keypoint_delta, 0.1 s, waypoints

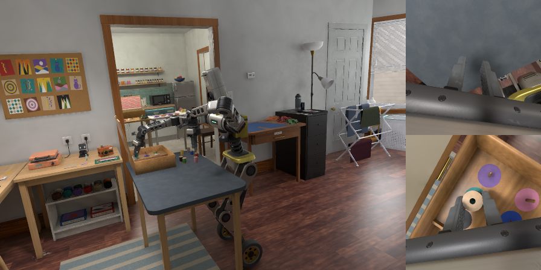R -581 523 1911, -40 90 16, 36 0 93, 29. L -84 404 1544, 0 100 0, 36 0 93, 26. Base. Camera 1416, -2 21 98, 100 7 0

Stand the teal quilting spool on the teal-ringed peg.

R499508501505501507499501490 L499500500 B501500500
